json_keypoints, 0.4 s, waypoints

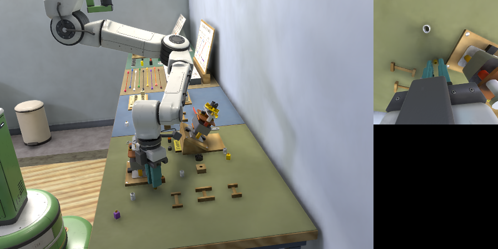R 571 -366 28, 0 0 -100, -53 85 0, 16. Base. Camera 606 -1280 608, 8 91 -40, 99 -11 -6
{"arm": {"points": [571.0, -366.4, 147.9, 580.9, -381.5, 27.9, 561.6, -350.9, 28.0]}, "base": [0.0, 0.0, 0.000]}

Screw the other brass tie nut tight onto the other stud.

{"arm": {"points": [570.5, -366.2, 135.7, 580.5, -381.5, 15.7, 561.2, -350.8, 15.6]}, "base": [0.0, 0.2, 0.000]}
